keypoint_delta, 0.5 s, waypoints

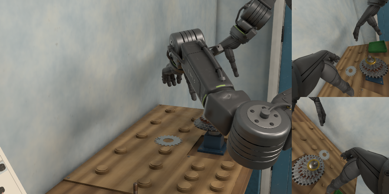R 223 279 1205, 0 100 0, -96 0 28, 81, tips 13 -10 103, 18 89 104, 3 90 105, -11 90 102, -24 88 86. L 102 284 1046, 20 93 30, 37 21 -90, 81, tips 13 10 103, 18 -89 104, 3 -90 105, -11 -90 102, -24 -88 86. Base. Camera 498, 0 28 96, 100 1 0

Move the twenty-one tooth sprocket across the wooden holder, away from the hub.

R500500500t500500500i500500500m500500500r500500500l500500500 L515492536470502458482524466 B500500500
